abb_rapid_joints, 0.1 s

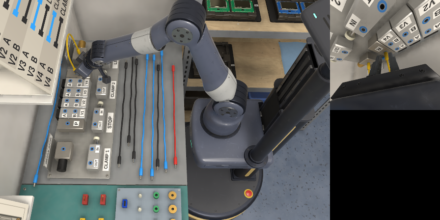R joints 14 36 87 -20 24 29, 616 -166 86, 51 -27 -82, 46 89 -1, 23. Torso joints 412. Base. Camera 327 546 1073, -4 -48 -88, -100 0 4
MoveAbsJ [13.6,36.2,87.1,-20.0,24.0,29.4], vmax, fine, tool0;
g_MoveTo 22.8;
Set_torso [411.9];
Set_base [0.0,0.0,0.0];

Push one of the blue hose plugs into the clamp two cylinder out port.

MoveAbsJ [15.8,35.4,83.4,-2.6,34.8,3.9], vmax, fine, tool0;
Set_base [0.1,0.0,0.0];
